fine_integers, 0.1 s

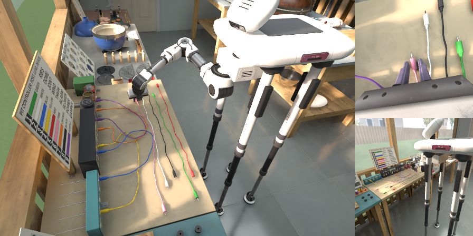R 640 -281 17, 5 -49 -87, -100 -10 0, 23. Base. Camera 766 849 882, -25 -70 -67, -96 29 5
64042,-28093,1679,20360,-18448,5339,2339,0,0,0

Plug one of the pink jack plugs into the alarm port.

64044,-28090,1690,20363,-18446,5337,39,10,1,0
